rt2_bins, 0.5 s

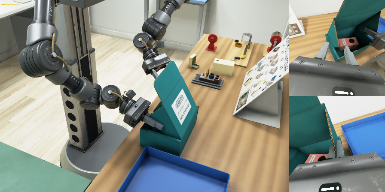R 568 -364 122, 97 0 -26, -1 -100 -3, 2. L 500 -149 164, 77 -38 -51, -50 -86 -11, 49. Base. Camera 844 -1041 752, -37 73 -57, 89 46 2

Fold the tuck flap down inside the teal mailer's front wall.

0 128 128 128 128 128 128 255 154 152 169 135 128 59 138 128 128 128
